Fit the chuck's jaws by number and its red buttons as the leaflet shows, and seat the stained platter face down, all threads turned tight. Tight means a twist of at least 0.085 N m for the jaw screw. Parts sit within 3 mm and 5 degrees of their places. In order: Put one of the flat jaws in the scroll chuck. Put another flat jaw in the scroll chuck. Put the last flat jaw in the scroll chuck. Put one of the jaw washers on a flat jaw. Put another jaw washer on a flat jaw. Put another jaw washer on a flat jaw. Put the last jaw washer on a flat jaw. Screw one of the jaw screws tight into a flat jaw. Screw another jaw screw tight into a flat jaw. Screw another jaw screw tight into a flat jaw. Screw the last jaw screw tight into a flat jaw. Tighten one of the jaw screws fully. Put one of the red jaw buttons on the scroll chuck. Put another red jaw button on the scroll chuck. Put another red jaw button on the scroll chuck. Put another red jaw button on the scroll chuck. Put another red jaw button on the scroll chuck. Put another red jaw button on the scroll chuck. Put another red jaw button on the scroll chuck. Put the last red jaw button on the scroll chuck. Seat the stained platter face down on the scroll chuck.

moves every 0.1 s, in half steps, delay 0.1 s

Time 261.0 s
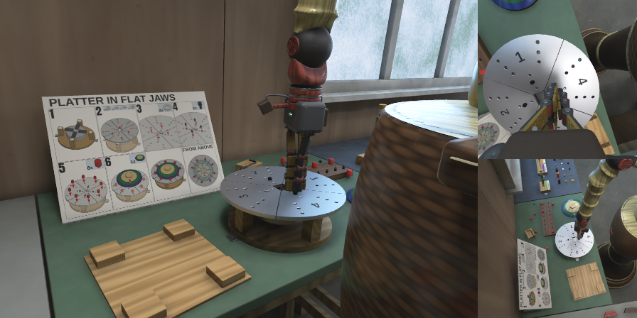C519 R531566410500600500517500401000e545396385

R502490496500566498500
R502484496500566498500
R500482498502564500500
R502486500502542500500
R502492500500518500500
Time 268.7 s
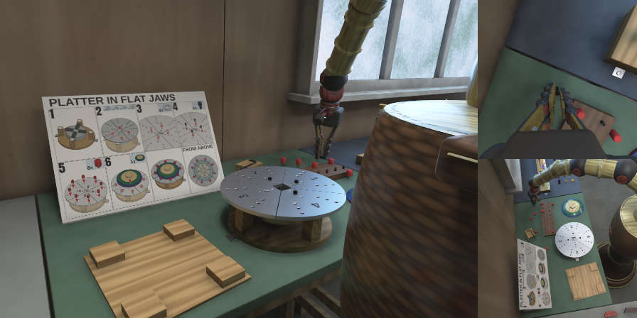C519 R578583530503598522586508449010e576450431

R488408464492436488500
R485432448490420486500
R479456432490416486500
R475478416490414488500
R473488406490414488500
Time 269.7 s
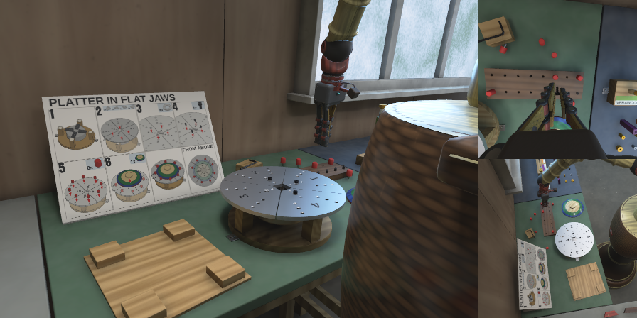C519 R568564496501599512574491567010e571417417

R473496404492414494500
R473496404492414494500
R473498404492414494500
R473496404492414496500
R471496404492414498500
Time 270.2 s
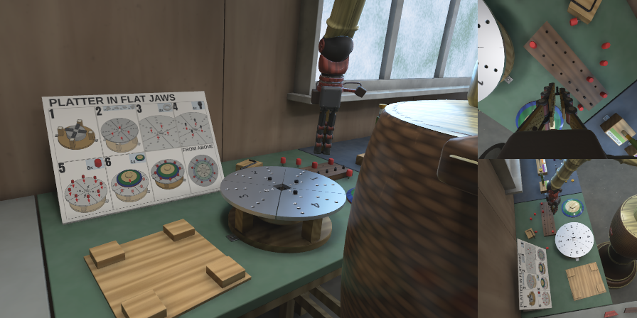C519 R561564473501600507508493599010e567408409

R473496408492416498500
R475498412492420498500
R479496424494432500500
R483498438494446500500
R490504462496466500500
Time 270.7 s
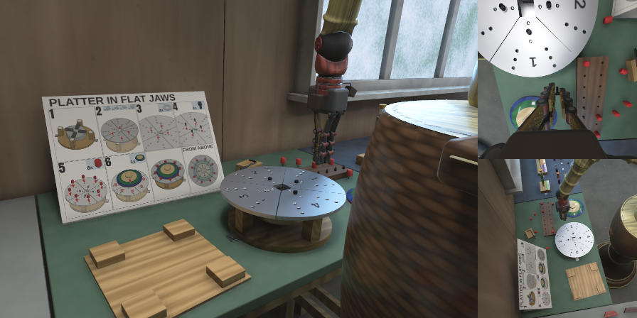C519 R554564451500600501442499581010e563401402

R496512480498482500500
R500510494
hold
hold
hold
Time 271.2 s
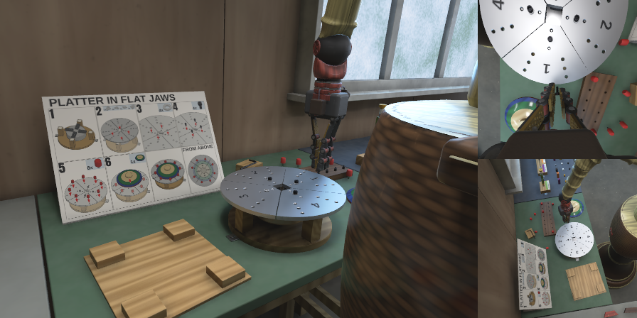C519 R553566446500600500429500571010e561402402

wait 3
R502498498
hold
R502498498
hold
hold
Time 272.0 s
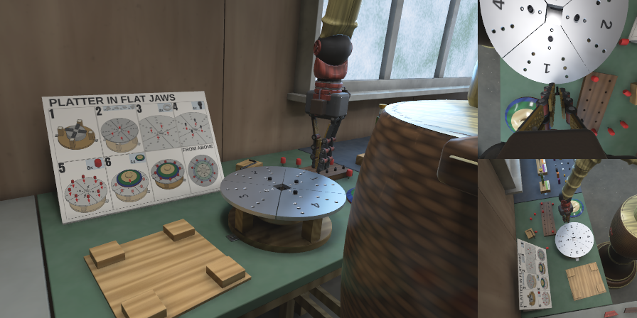C519 R553566446500600500429500571010e562402402

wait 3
R500504498
R498510496
R496508494
R494500492
R494494492
R496492494
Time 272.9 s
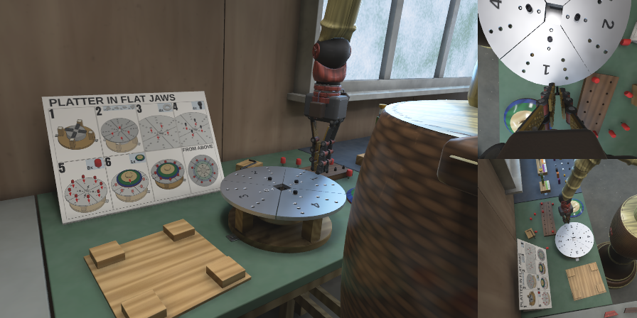C519 R552568446500600500429500571010e561403402

R496490494
R496488494
R494488492
R494490492
R494494490
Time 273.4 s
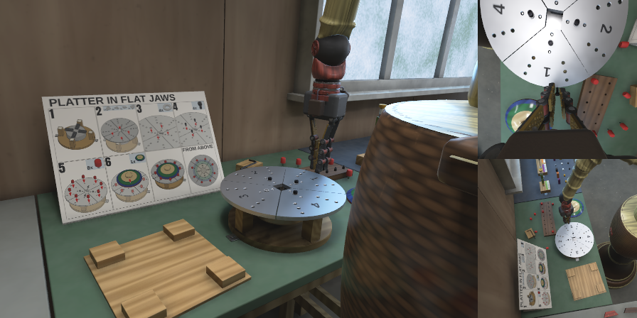C519 R551566445500600500429500571010e560402401

R494496490
R494496490
R494496494
R496498494
hold
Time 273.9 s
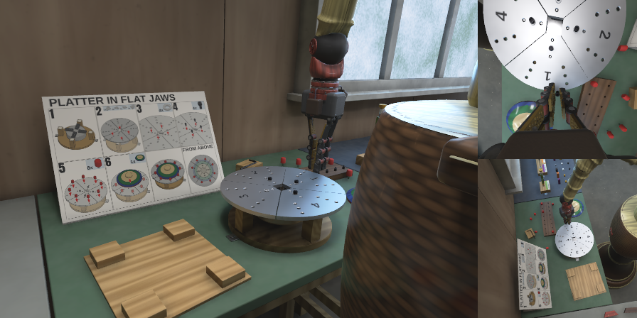C519 R550565443500600500429500571010e559401400

hold
hold
R502478500
R500462498
R486450488
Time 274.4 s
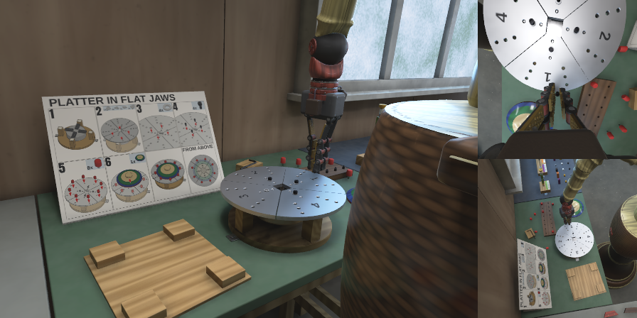C519 R549565443500600500429501571010e559400400

R468456466
R445470445
R427486429
R417498421
R415498421
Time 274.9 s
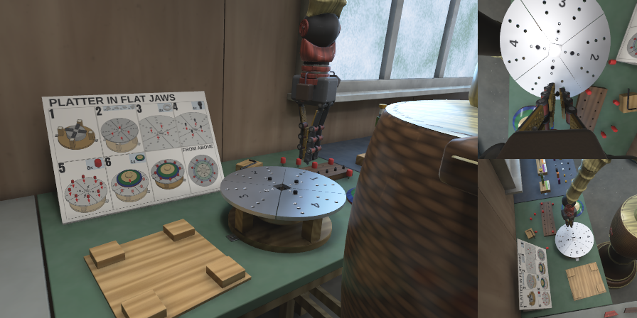C519 R540556434500600500429500571010e554393391

R419498423
R425498425
R437498435498500502500
R449498449
R468504468
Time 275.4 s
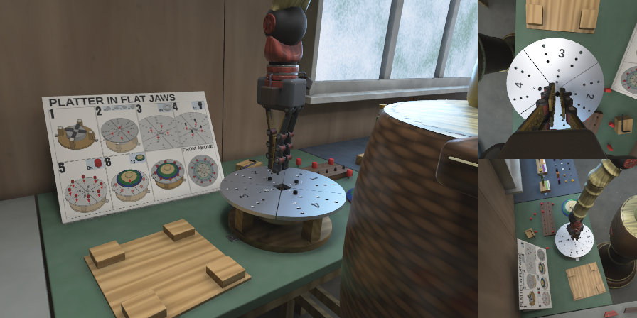C519 R519557416501600500429501571010e541391381

R484510484
hold
hold
R502496500
hold
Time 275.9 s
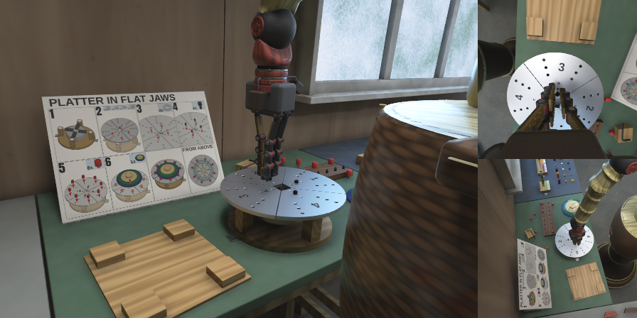C519 R515558411500600500429501571010e537392380

hold
hold
hold
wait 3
R504496500
hold
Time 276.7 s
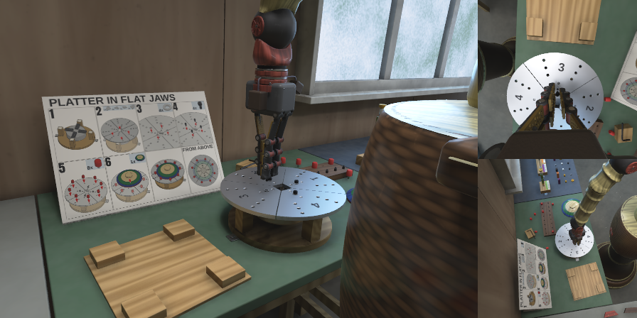C519 R515558411500600499429501571010e537392380

hold
R504498500
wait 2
R502508500
R502520500
R504524500
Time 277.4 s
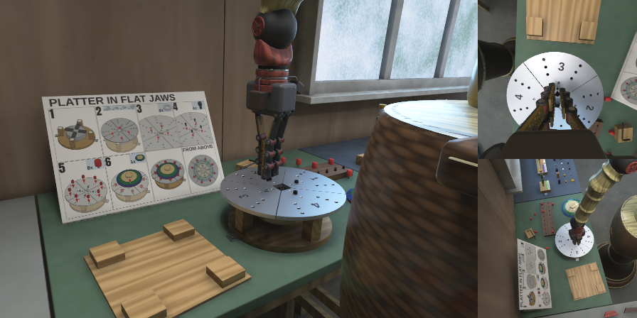C519 R515559412500600500429500571010e537392380

R504518500
R504512498
R502510496
hold
R502500500
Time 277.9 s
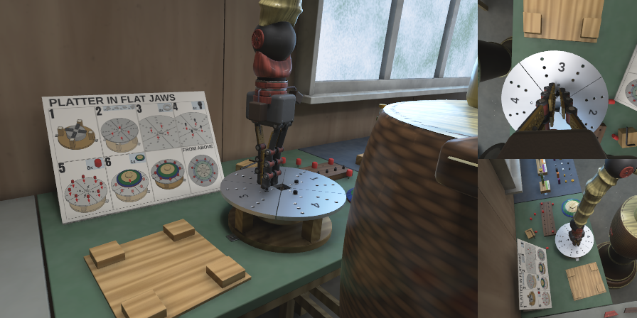C519 R515564412500600499429501571010e535396383

hold
hold
hold
R504504498
R504510498500500500504
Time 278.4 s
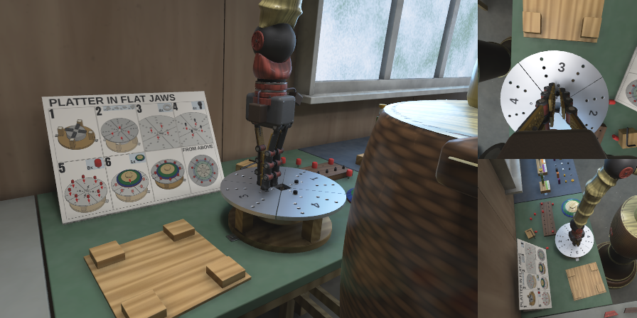C519 R515565412500600499429501571010e535397383

hold
R502502502
R504500506
R504500512
R496500504
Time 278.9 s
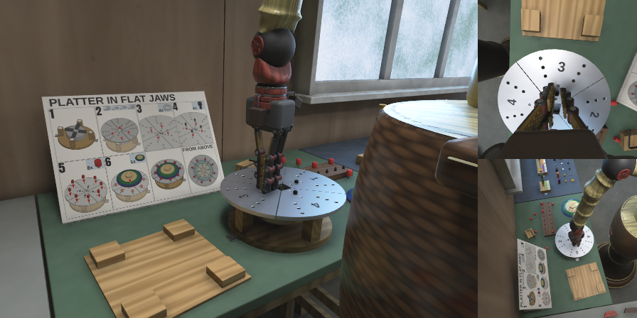C519 R515567412500600499429501571014e534398385

R492498490
R496498482
R506496484
R518496494
R522496506
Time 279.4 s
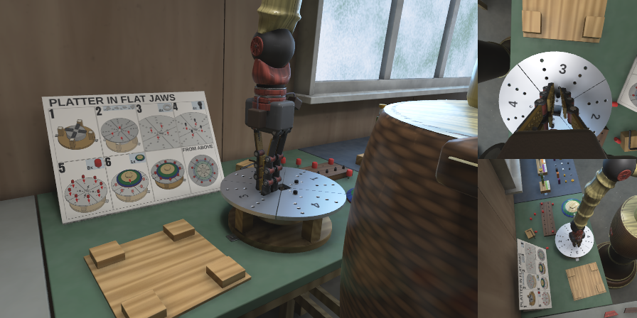C519 R515567411500600500429500571014e534398384

R526498512
R526498516
R514498516
R498496512
R484496502
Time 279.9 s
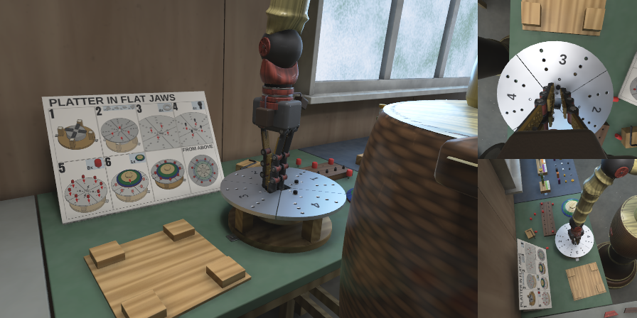C519 R518567415500600499429500571014e537398386

R480498490
R478498484
R480496480
R494496480
R506496484
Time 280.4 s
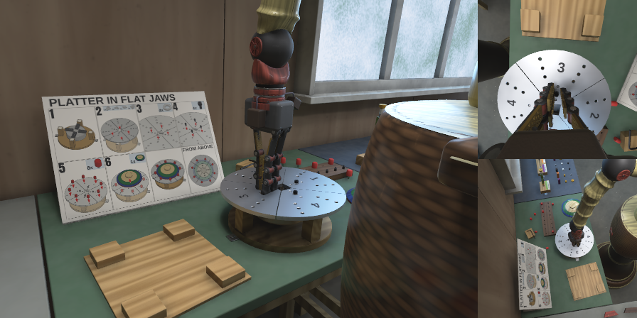C519 R514567412501600499429501571014e534399385

R520498496
R526496508
R528496516
R526496516
R514496514
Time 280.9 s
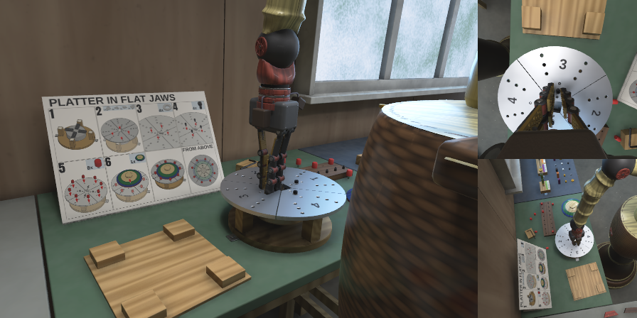C519 R517567413500600500429500571014e536398385

R498496512
R486496502
R480498492
R480498484
R482496482
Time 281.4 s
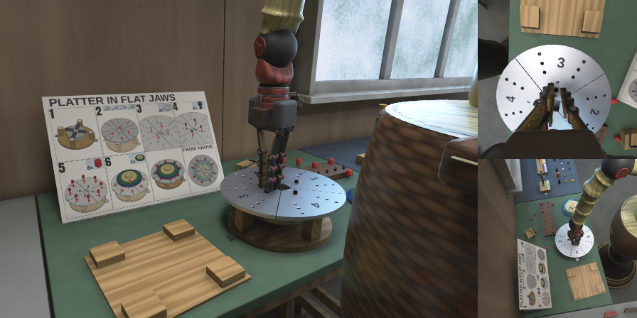C519 R516567414501600499429501571014e535399386

R496496480
R506496484
R518498494
R524498508
R528498514
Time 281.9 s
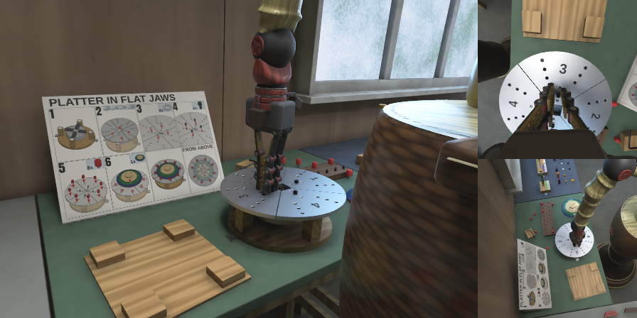C519 R515567411500600500429500571014e534398384

R526498516
R514498514
R498498510
R486496502
R480496492
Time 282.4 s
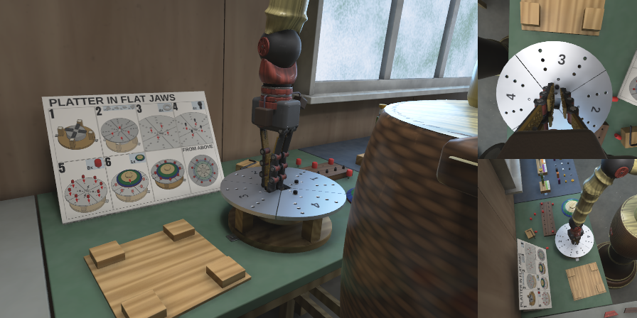C519 R518567415500600499429501571014e537399386

R478498484
R482498482
R496498480
R506496484
R518496494
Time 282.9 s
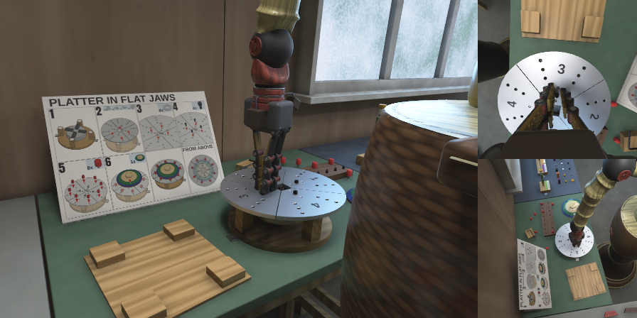C519 R514567411501600500429501571014e533399384

R526496508
R528498514
R526498516
R512498514
R498498512
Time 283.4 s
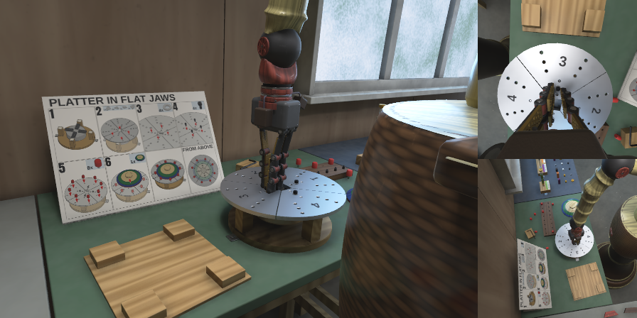C519 R518567414500600500429500571014e537398386

R486496502
R480496490
R478496484
R482498482
R496498480
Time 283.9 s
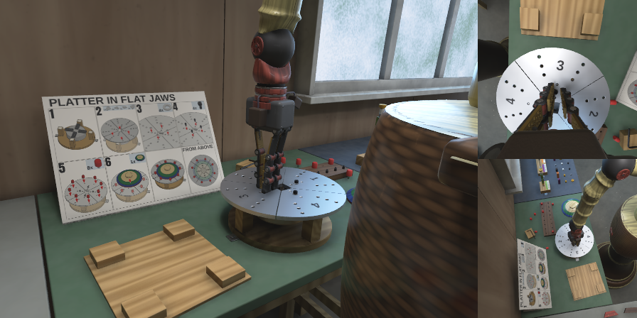C519 R515567413501600499429501571014e534399385

R506498484
R518500494
R524498508
R528498514
R526496516
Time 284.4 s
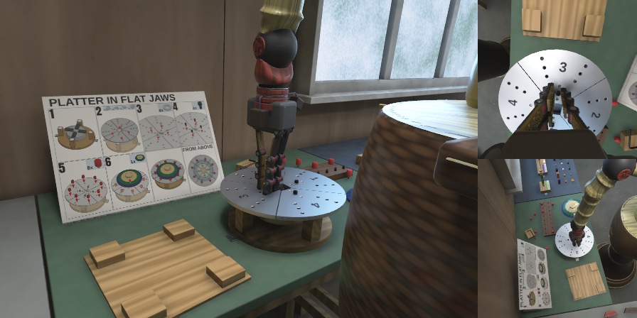C519 R516567412500600500429500570014e535398384

R514496516
R498496512
R486496502
R480498490
R480500482
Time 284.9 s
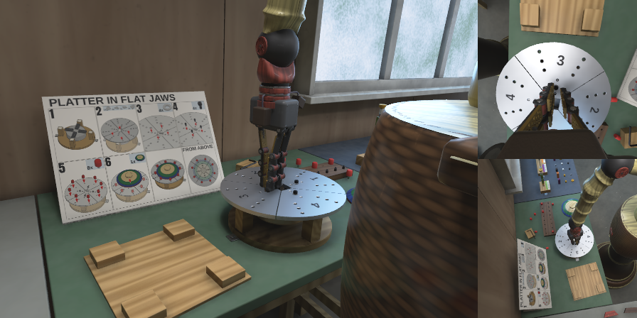C519 R517567414500600499429501571014e536399386

R482498482
R496500480
R506500482
R518498494
R524496506
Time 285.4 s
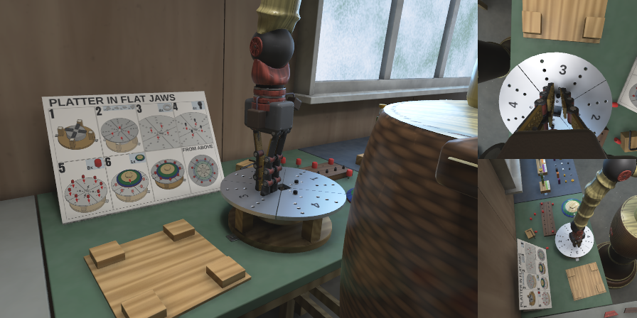C519 R515567410500600500429501571014e534399384

R522496506
hold
hold
hold
hold
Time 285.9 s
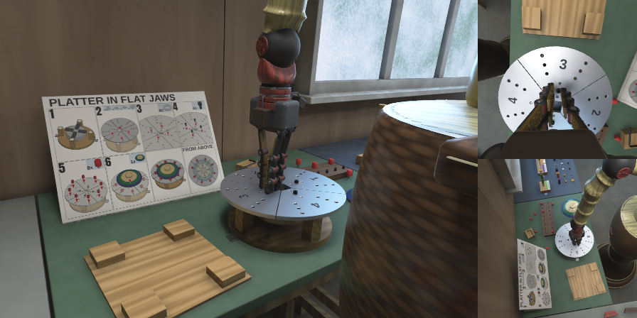C519 R517567412500600500429500571014e536398385

R514498502
R518498510
R512500514
R500500512
R486498504
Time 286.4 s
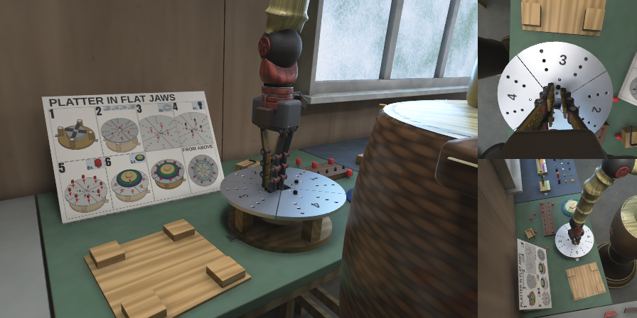C519 R518567414500600499429501571014e537398386

R480496492
R478496482
R480496480
R494498480
R506498482
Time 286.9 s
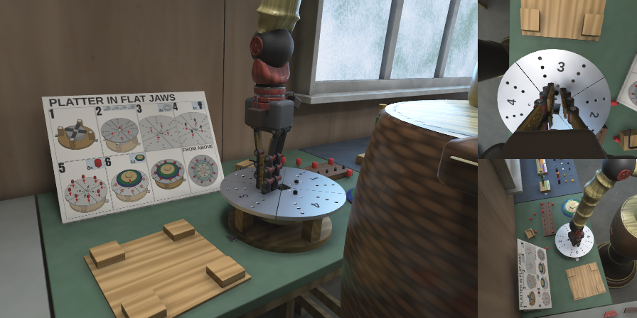C519 R514567412501600500429501571014e534399384

R520498494
R526496508
R528496516
R528498518
R514498516
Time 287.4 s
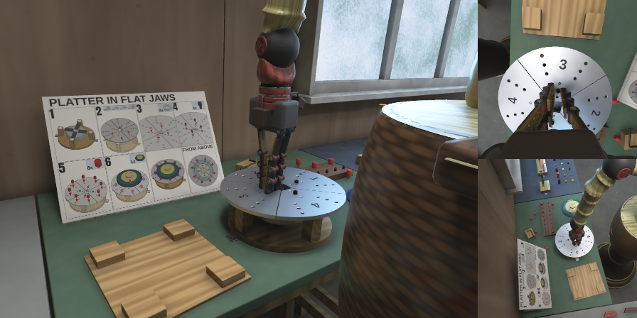C519 R517567413500600500429500571014e536398385

R498498512
R486498502
R480498490
R478496482
R480498480
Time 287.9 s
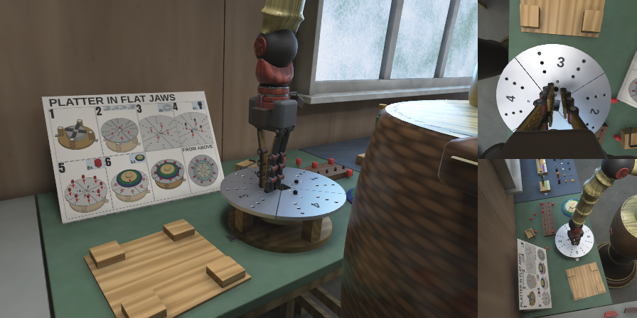C519 R516567414501600499429501571014e535399386

R494498480
R504498478
R512498482
R516498492
R520496504
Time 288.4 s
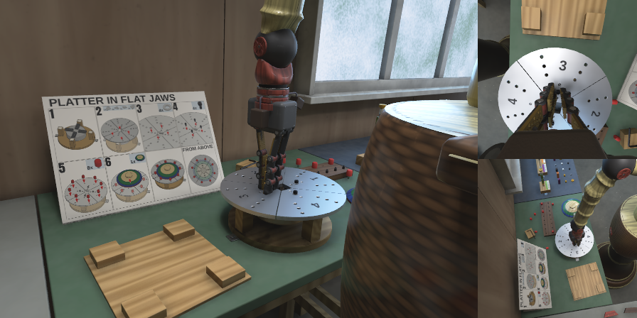C519 R516567412500600501429500570013e534398384

R522498512
R514498518
R502500516
R488498504
R480496490
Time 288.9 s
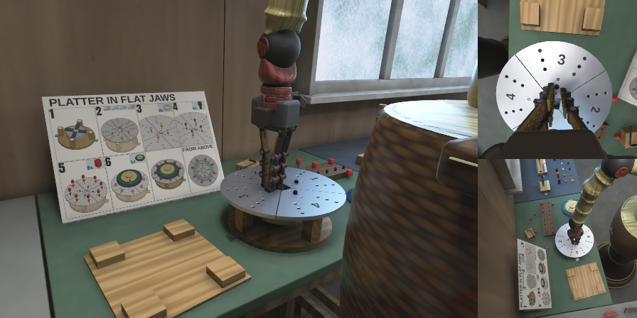C519 R518567415500600499429501571014e537399386

R478498482
R480498480
R492498480
R504498476
R512496482
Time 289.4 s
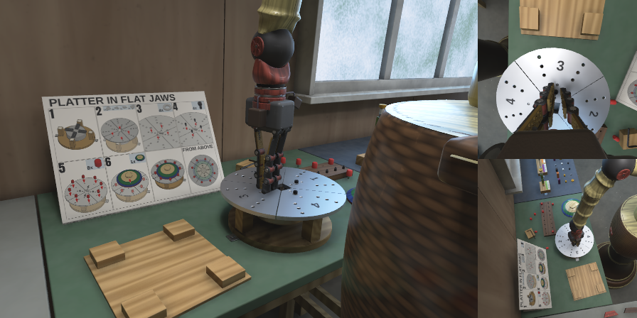C519 R515567413501600500429500571013e534399384

R514496492
R506496500
R502498504
R500498504
R502498504
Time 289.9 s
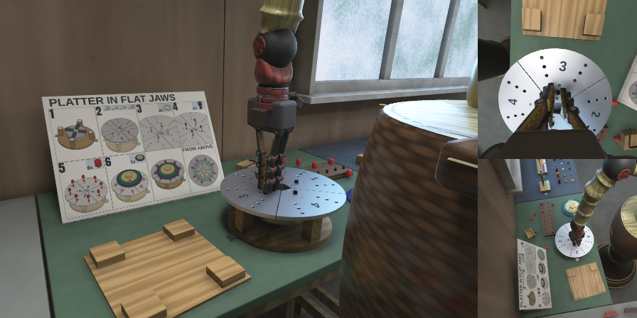C519 R516567412500600500429501570014e535398384

hold
R502496500500500500487
hold
hold
hold
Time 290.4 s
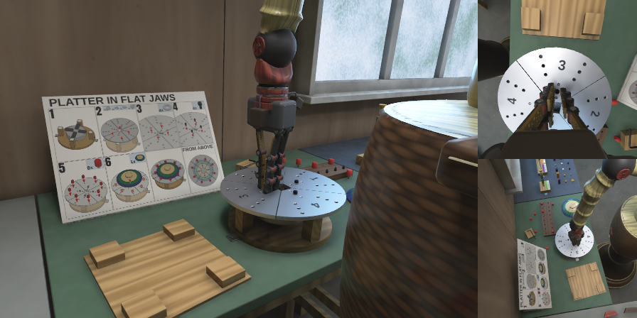C519 R516567413501600499429501571014e535399385

hold
hold
hold
hold
hold
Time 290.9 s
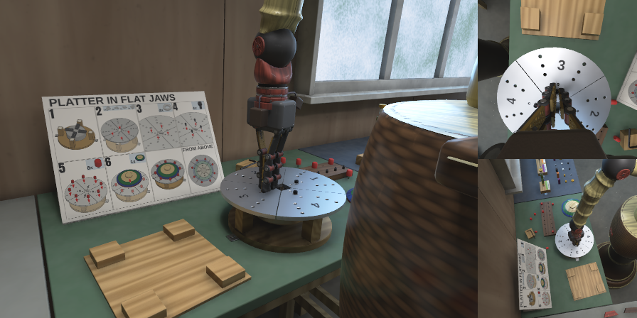C519 R516567413500600499429501571005e535399385

hold
hold
hold
R504498498500532500500
R504498498500562500500
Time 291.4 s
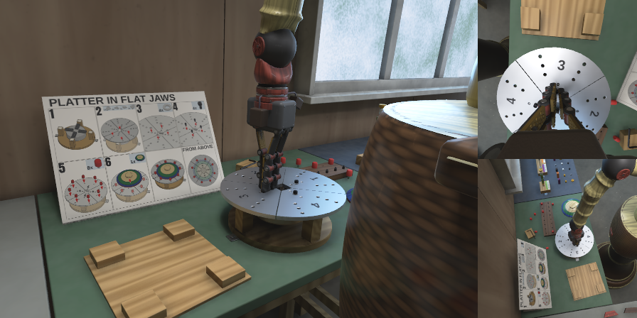C519 R516567413500600500430500571004e535399385

R504498498500578500500
R504498498500580500500
R504498498500580500500
R504498498498580498500
R504498496498580500500
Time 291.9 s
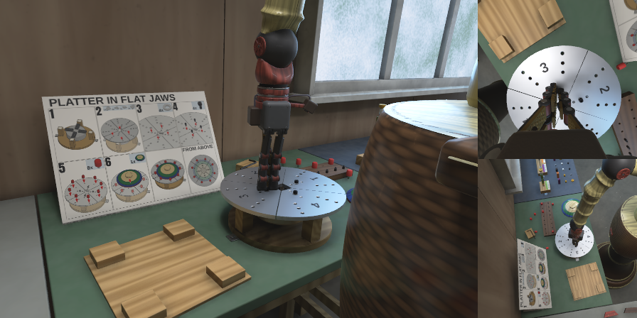C519 R516567413500600500488500599003e535398385

R502496496498580500500
R502496494500580500500
R502496494498580498500
R500496492500580500500
R500496494498580500500
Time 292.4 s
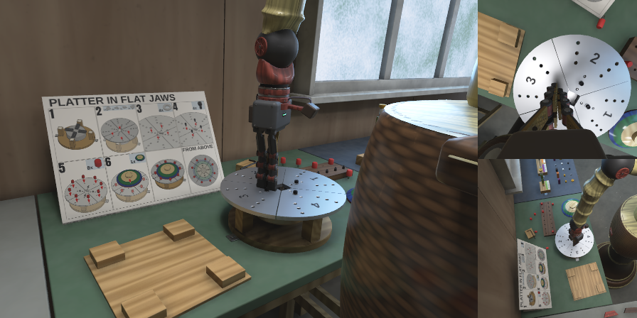C519 R517567414500600500554500584000e535398385

R498496494500580502500
R496496494498574502500
R496498496500548502500
hold
R494498496500504500500
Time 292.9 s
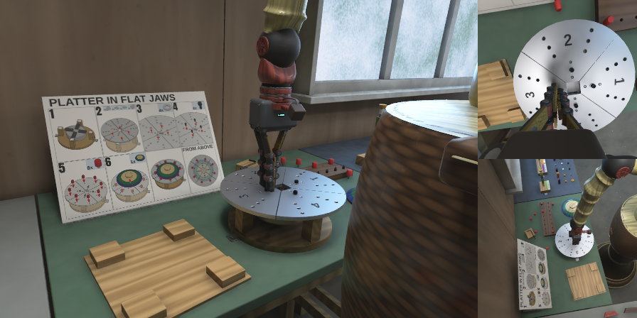C519 R517567413500600500590500543000e535398385

hold
hold
R496500498
R498500498500514502510
R500500498500538502513
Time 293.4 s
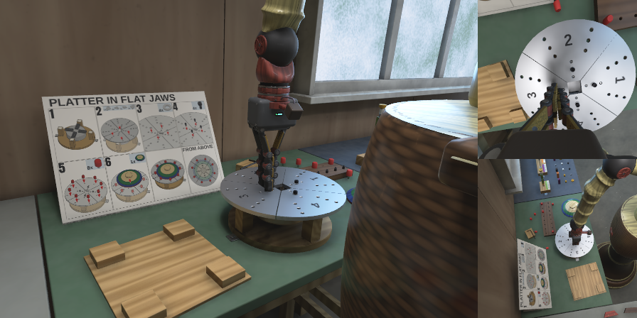C519 R516566413500600500591500542000e535398385

R502498498500558502500
R504494498500564500500
R504488498500566500500
R502482498500566500500
R502482498500554500500
